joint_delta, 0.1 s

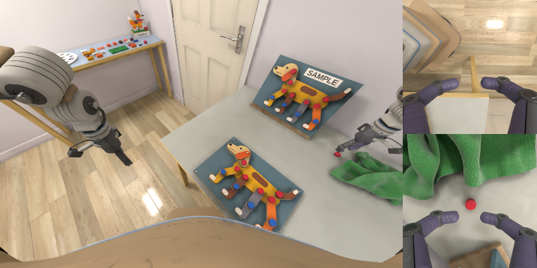R joints 95 54 -129 42 -66 28 -18, 387 -620 41, 0 0 -100, -20 98 0, 30, tips 0 -24 130, 0 23 131. L joints 116 41 -117 129 -70 7 41, 313 269 123, 0 0 -100, 70 71 0, 31, tips 0 24 130, 0 -23 131. Torso joints 472. Base. Head 0 53. Camera 97 -1 552, 59 0 -80, 0 -100 0

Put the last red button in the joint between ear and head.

R431498563472517479477501t500499500i500501501 L499500499499500499499501t500500500i500500500 B500500500 E501500
